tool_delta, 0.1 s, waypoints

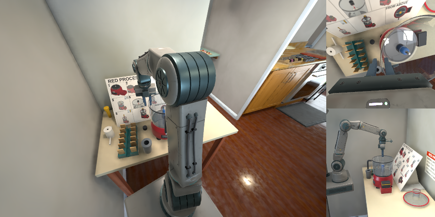R -92 413 519, 4 100 1, 99 -4 14, 21. Base. Camera 685, 0 66 75, 100 0 0

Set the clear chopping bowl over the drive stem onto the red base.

R502434485502500485500 B499500492
